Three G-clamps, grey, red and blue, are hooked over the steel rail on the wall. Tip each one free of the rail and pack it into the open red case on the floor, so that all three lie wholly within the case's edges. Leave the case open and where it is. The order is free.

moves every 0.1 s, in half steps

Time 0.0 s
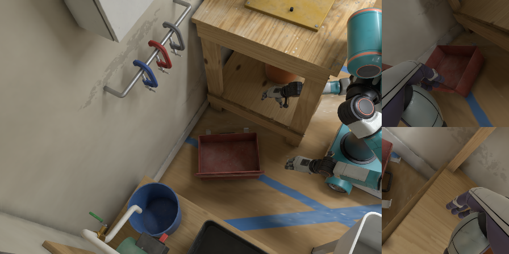C563 R560926489500600500414500551093t515490622i521603619m504605623r487605619l472601598e664875481 L583912386500600500586500449093t515510622i521397619m504395623r487394619l472399598e665825337

hold
E502490
E506466
E512433
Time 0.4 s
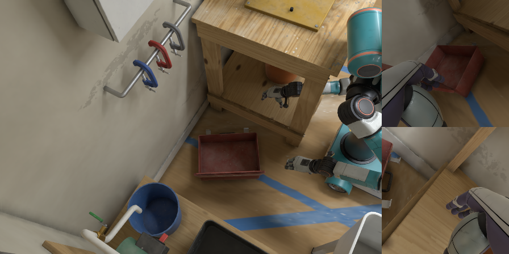C563 R560926489500600500414500551093t515490622i521603619m504605623r487605619l472601598e664875481 L583912386500600500586500449093t515510622i521397619m504395623r487394619l472399598e665825337

E517402
E521382
E521379
E519394
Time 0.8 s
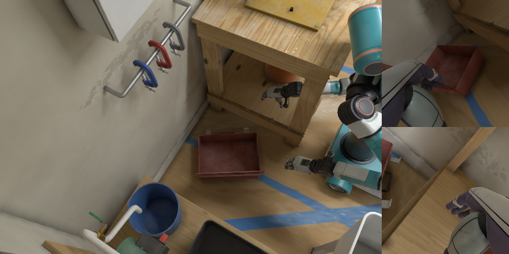C563 R560926489500600500414500551093t515490622i521603619m504605623r487605619l472601598e664875481 L583912386500600500586500449093t515510622i521397619m504395623r487394619l472399598e665825337

E513424
hold
hold
hold
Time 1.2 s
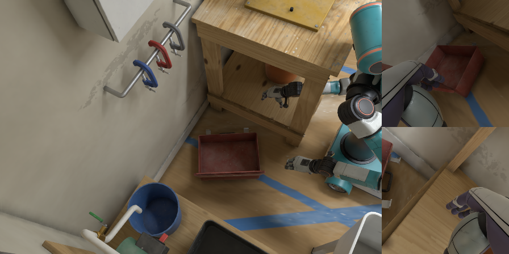C563 R560926489500600500414500551093t515490622i521603619m504605623r487605619l472601598e664875481 L583912386500600500586500449093t515510622i521397619m504395623r487394619l472399598e665825337

hold
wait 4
Li501500500r500505502l500501500
Lm501500500r500526502l501514506
Li502500500m502500500r501558487l504542504
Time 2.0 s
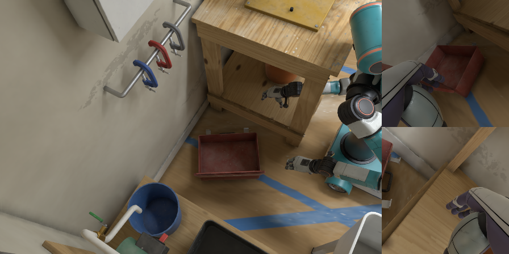C563 R560926489500600500414500551093t515490622i521603619m504605623r487605619l472601598e664875481 L583912386500600500586500449093t515510622i522397619m504395623r487404622l472403600e665825337

Lr503563464l508559486
Lr504542459l508550469
Lr503515475l506525472
Lr501503492l503508483
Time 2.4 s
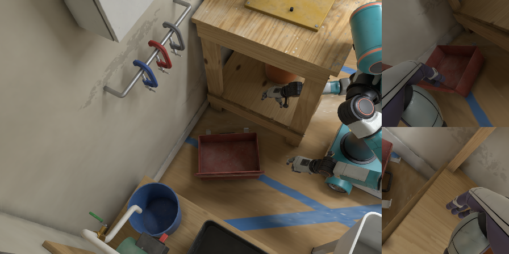C563 R560926489500600500414500551093t515490622i521603619m504605623r487605619l472601598e664875481 L583912386500600500586500449093t515510622i523397619m506395623r491467584l480465578e665825337

Lr500501497
L496496502502500500500t500497500i500502501m500503500r500501495l501501496
L488486506504498500500t500493500i500506502m500507500
R500498500 L476474513508494500500t500490500i500508503m500509500l501500499
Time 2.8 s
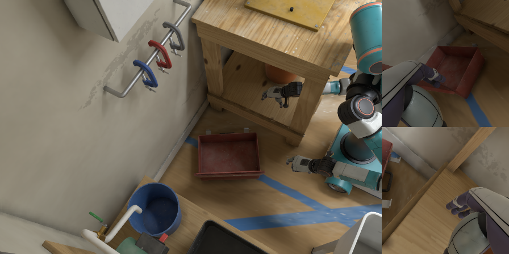C563 R560926489500600500414500551093t515490622i521603619m504605623r487605619l472601598e664875481 L582911387500600501586501450093t515507622i523399620m506398623r491468579l481467571e664825336

L465460519514492499500t500496500i500501500m500502500
L453448524520490499500t501481501i500508502m500510501r500501497l501501498
L441436530524488501500t500498500i500502501m500502500r500501499l501500500
L435428534526486501500t500495500i500503501m500503500
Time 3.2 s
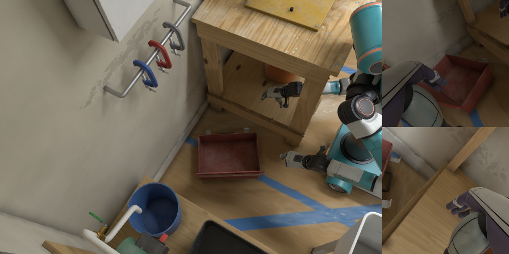C563 R560926489500600500414500551093t515490622i521603619m504605623r487605619l472601598e664875481 L572900393500599516590507457071t516493623i523407622m506407624r491469578l482468569e659827333

L431428535526486499500t499505499l500500501
L429430531526484499500l500500501
L423432527528482501500
L419438519532482501500
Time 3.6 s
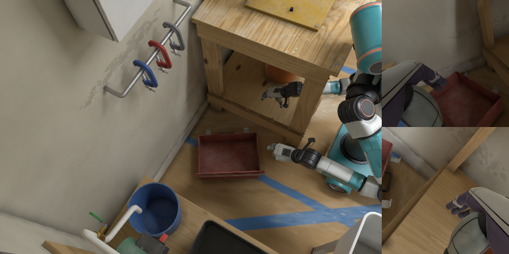C563 R560926489500600500414500551093t515490622i521603619m504605623r487605619l472601598e664875481 L556884400497593535595514471076t515497622i523407622m506407623r491469578l482468570e649834333

L416448511532482501500
L416456503530480501500
L416464495530478499500
L416472489532478499500
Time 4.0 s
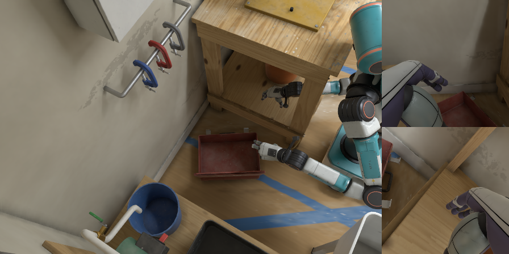C563 R560926489500600500414500551093t515490622i521603619m504605623r487605619l472601598e664875481 L536874402491582556598518489076t515498622i523407622m506407623r491469578l482468570e637843334

L413478483532478501500
L413480479530478501500
L413476479530478501500
L413468481530480501500
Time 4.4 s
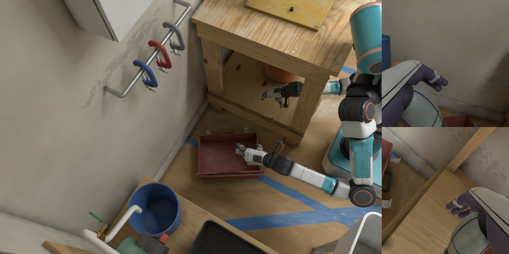C563 R560926489500600500414500551093t515490622i521603619m504605623r487605619l472601598e664875481 L516868399480567572598518510076t515498622i523407622m506407623r491469578l482468570e626850338

L413458483528480499500
L415446487528480499500
L422434493526482501500
L428426499522486501500
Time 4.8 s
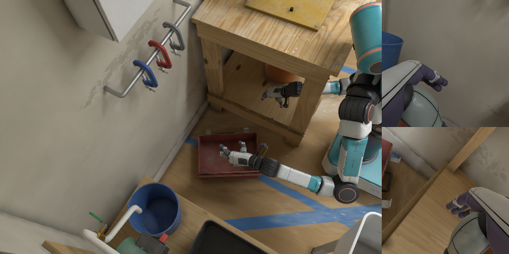C563 R560926489500600500414500551093t515490622i521603619m504605623r487605619l472601598e664875481 L497856396470550581595514527076t515498622i523407622m506407623r491469578l482468570e612855343

L434418504520488501500
L442412506518490501500
L448408510514492501500
L452406512512494502500
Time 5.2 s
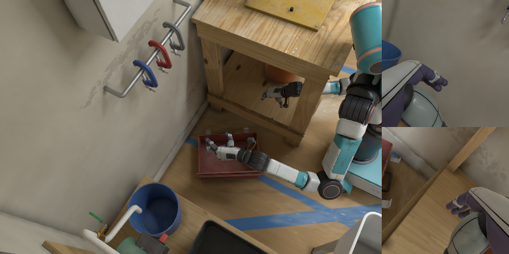C563 R560926489500600500414500551093t515490622i521603619m504605623r487605619l472601598e664875481 L483836398463538585593510536076t515498622i523407622m506407623r491469578l482468570e596856348

L454406512512494504500
L454406512514494503500
L454406514514494501500
L454404514512494502500
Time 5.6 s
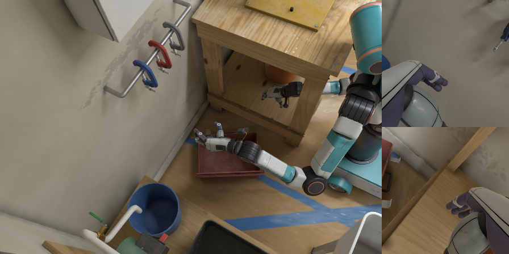C563 R560926489500600500414500551093t515490622i521603619m504605623r487605619l472601598e664875481 L473815401459529587591507541076t515498622i523407622m506407623r491469578l482468570e580851351

L454404512512494502500
L454404512512494502500
L454404512512496504500
L454406512514496503500
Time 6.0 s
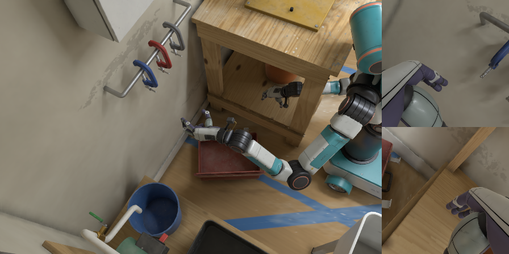C563 R560926489500600500414500551093t515490622i521603619m504605623r487605619l472601598e664875481 L462793404456520587589504544076t515498622i523407622m506407623r491469578l482468570e564842355

L454408514514494501500
L458412512512494502500
L466424509510494502500
L474442507508496502500
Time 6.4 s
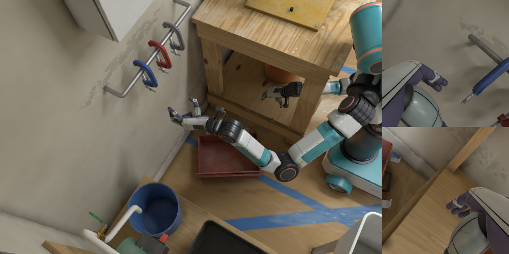C563 R560926489500600500414500551093t515490622i521603619m504605623r487605619l472601598e664875481 L452774406452511587588501548076t515498622i523407622m506407623r491469578l482468570e551831361

L482460507
L488476502502498500500
L496488500502498500500
hold
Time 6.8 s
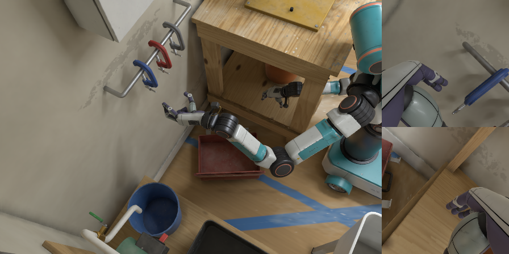C563 R560926489500600500414500551093t515490622i521603619m504605623r487605619l472601598e664875481 L449768407451509587587500549076t515498622i523407622m506407623r491469578l482468570e547827364

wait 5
L502498500
hold
hold
L484486513500492500500t500499500i500501500
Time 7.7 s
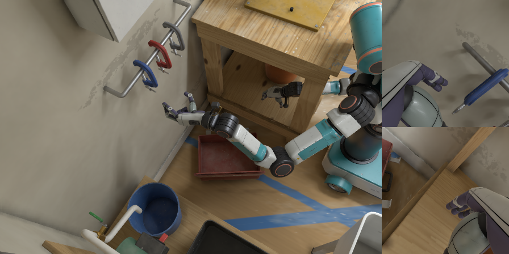C563 R560926489500600500414500551093t515490622i521603619m504605623r487605619l472601598e664875481 L449768407450509586586500550076t515498622i523407622m506407623r491469578l482468570e547827364

L465472529500484500500t500495500i500505501m500504500
L450464544500480502500i500504501
L440460550500476502500t500496500i500505501m500504500
L438466560500482500500t500497500i500505500m500504499
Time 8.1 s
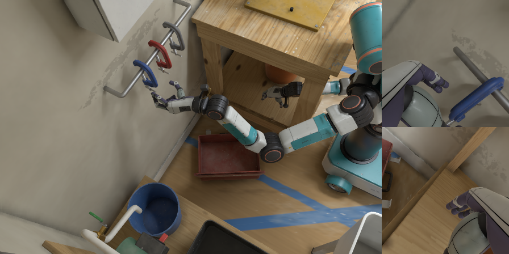C563 R560926489500600500414500551093t515490622i521603619m504605623r487605619l472601598e664875481 L437760417438509578578500563066t515493622i523412623m506411623r491469578l482468570e539820377

L444478560500490500500i500503500m501504500
L458490546t500498500i500503500m501505500
L475494531t500498500i500504500m500505500
L489498514t500497500i500504500m500505500
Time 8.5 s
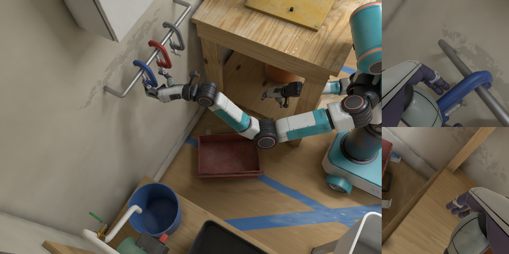C563 R560926489500600500414500551093t515490622i521603619m504605623r487605619l472601598e664875481 L429758426436509576576500565057t515490622i523417623m506417623r491469578l482468570e534813389

Lt500497500i500503500m500505500
Lt500497500i500504500m500505500
Lt500497500i500504500m500505500
Lt500496500m500505500
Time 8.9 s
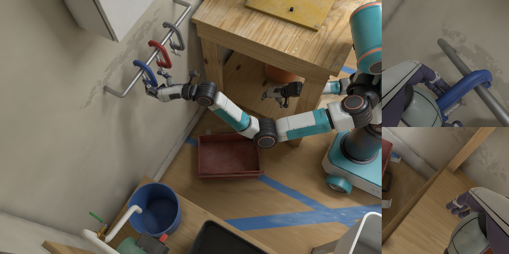C563 R560926489500600500414500551093t515490622i521603619m504605623r487605619l472601598e664875481 L428758426435509576576500565048t515486622i523422623m506424623r491469578l482468570e534813390

L500498500t500496500i500504500m500505500
Li500505500m500505500
Lt500497500i500506500m500505500
Lt500497500i500506500m500505500
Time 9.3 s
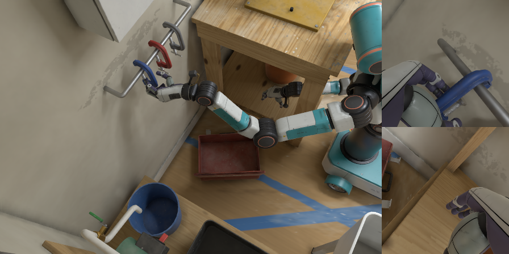C563 R560926489500600500414500551093t515490622i521603619m504605623r487605619l472601598e664875481 L428758426435509576576500565038t515482622i523428623m506430623r491469578l482468570e534813390

Lt500496500i500506500m500505500
Lt500495500i500506500m500505500
Lt500495500i500506500m500505500
Lt500495500i500506500m500505500
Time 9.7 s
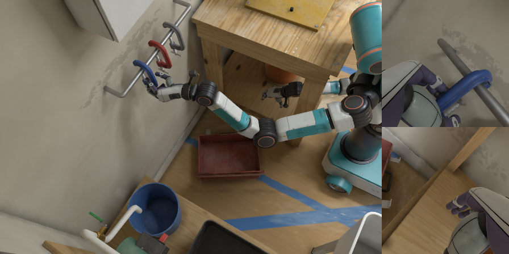C563 R560926489500600500414500551093t515490622i521603619m504605623r487605619l472601598e664875481 L428758426435509576576500565026t515477622i523436623m506437623r491469578l482468570e534813390

Lt500495500i500506499m500505500
Lt500494500i500505499m500505500
Lt500494500i500504499m500505500
Lt500494500i500502500m500505500
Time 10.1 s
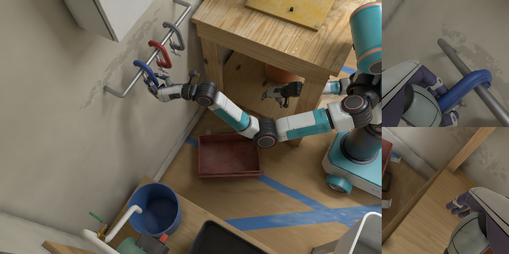C563 R560926489500600500414500551093t515490622i521603619m504605623r487605619l472601598e664875481 L428758426435509576576500565013t515470622i523442622m506443623r491469578l482468570e534813390

Lt500494500m500505500
Lt500494500m500505500
Lt500494500i500503500
Lt499494500i500504499
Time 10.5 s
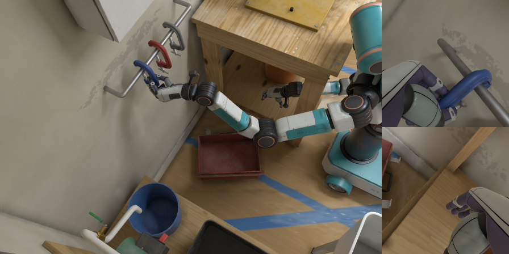C563 R560926489500600500414500551093t515490622i521603619m504605623r487605619l472601598e664875481 L428758426435509576576500565002t515463622i523443622m506448623r491469578l482468570e534813390

Lt499494500i500504499
Lt501491496m499505497
Lt504475487i498512496m498514492r500501497l501500498
Lt507462474i496520491m497522486r500501496l502501496
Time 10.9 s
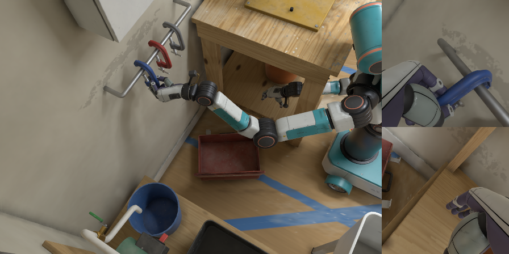C563 R560926489500600500414500551093t515490622i521603619m504605623r487605619l472601598e664875481 L428758426435509576576500565000t517456620i524446621m507452621r491469577l482468569e534813390

L502496498t506463473i495522490m497521486r500501496
L506488498t506463473i495521490m497518488r500501496l502501496
L510476494500500498500t506464474m498516490r500501496l501501496
L512464492498500498500i495522489r500501496l501501496
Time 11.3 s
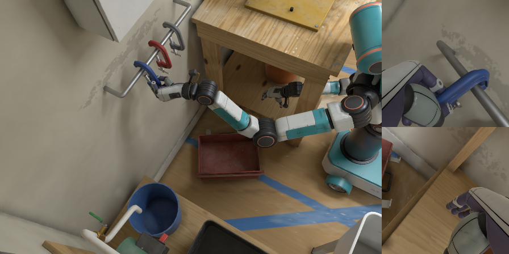C563 R560926489500600500414500551093t515490622i521603619m504605623r487605619l472601598e664875481 L429755426436510576576499565000t517454619i524447621m505457619r492471571l483470563e534812390

L516458493498500498500t506464473r500501496l501500496
L518462491498500494500t506463473i494523489r500501496
L522464489496500492500m498513492r500501496l501500498
L529464485494500490500t506464473i494523488m498512492r500500496l500499498
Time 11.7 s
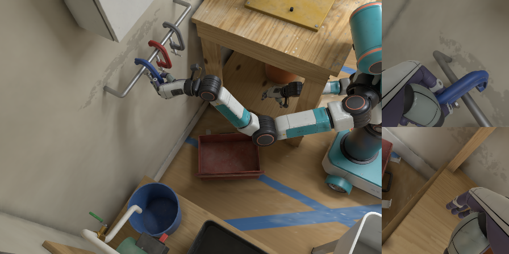C563 R560926489500600500414500551093t515490622i521603619m504605623r487605619l472601598e664875481 L433748424436515575576497565000t517454619i523447621m505459619r492471566l483470559e532806389

L533466483492500488500
L535464481494500488500r500500497l500499499e497466482
L535462479494500488500l501500500
L531468483494500490500
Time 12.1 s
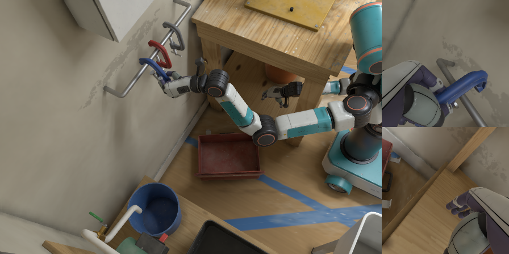C563 R560926489500600500414500551093t515490622i521603619m504605623r487605619l472601598e664875481 L441741419438525574575494565000t517453619i524447621m505459619r492471563l483469557e532799386

L524476489496500494500m498510493
L512486496498500496500i494524488
hold
hold
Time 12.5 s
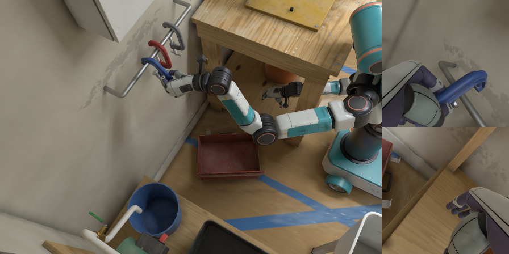C563 R560926489500600500414500551093t515490622i521603619m504605623r487605619l472601598e664875481 L443739418438528574575493566000t517453618i524446621m505459619r492471563l483469556e531796386

L502498500i494525487
L504496498
L514498491m499509494
L527500485
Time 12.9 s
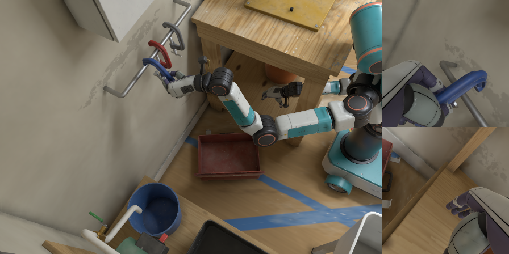C563 R560926489500600500414500551093t515490622i521603619m504605623r487605619l472601598e664875481 L444740417438528574575493566000t517453618i523446621m505459619r492471563l483469556e532797385

L543508478
L555518474498502500500t506465474
L550550488492506498500
L536580507486510497500
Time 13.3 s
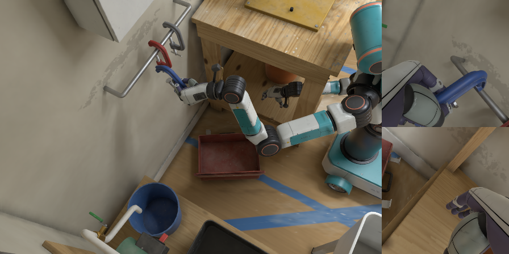C563 R560926489500600500414500551093t515490622i521603619m504605623r487605619l472601598e664875481 L455749414441531574577495564000t517453618i523446621m505460619r492471563l483469556e534805378

L527598519484512495500e527566465
L525598521482510497500e529562465
L523598521482510497500m499508495e531560471
L521600523484512495500e531556475
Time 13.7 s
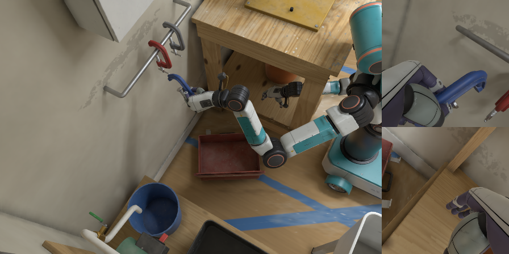C563 R560926489500600500414500551093t515490622i521603619m504605623r487605619l472601598e664875481 L460772419448543574582500558000t517453618i523446621m505460619r492471563l483469556e541820371

L521596523484512495500e533552475
L521596523482510495500i494526486e535548477
L523596521484510495500e535546479
L523598521484510495500e537544481
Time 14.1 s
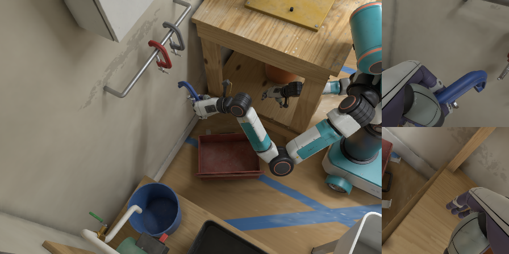C563 R560926489500600500414500551093t515490622i521603619m504605623r487605619l472601598e664875481 L465795424455554571586504551000t517453618i523447621m505460619r492471563l483469556e548831366

L521598523482510497500m499507495e535540483
L523596523482510497500e535536483
L521598523484510495500e533534485
L521596523484510495500t505465474m499507496e534530489
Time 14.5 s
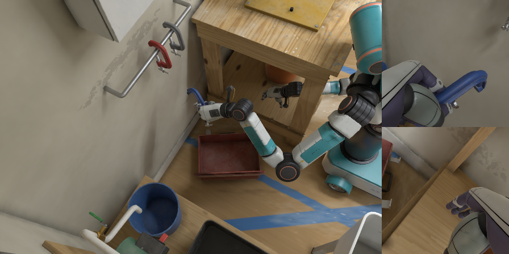C563 R560926489500600500414500551093t515490622i521603619m504605623r487605619l472601598e664875481 L469818429463565567590507543000t517453618i523447621m505459619r492471563l483469556e556840362

L523596523484510495500e532528491
L523596523484512497500e530526493
L521598523484512497500e528526495
L521596523484510497500e526522499
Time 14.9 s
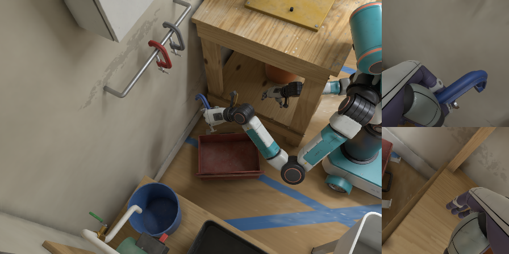C563 R560926489500600500414500551093t515490622i521603619m504605623r487605619l472601598e664875481 L474841434470574561593509534000t517453618i523447621m505459619r492471563l483469556e563846361

L521596523484510497500m499506496e522520501
L521596523484510495500e520520505
L523600523482510495500e518522509
L523596523482510497500e518520511
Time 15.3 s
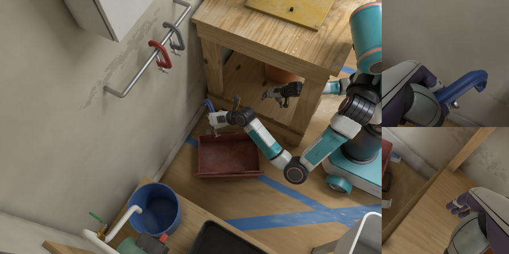C563 R560926489500600500414500551093t515490622i521603619m504605623r487605619l472601598e664875481 L479865440478582552596510525000t517453618i523447621m505459619r492471563l483469556e568851362

L523598523484510497500e517520513
L521594523484510497500m499506497e515520517
L521598525484510495500e513520524
L521596523484508497500i494527486e511518526
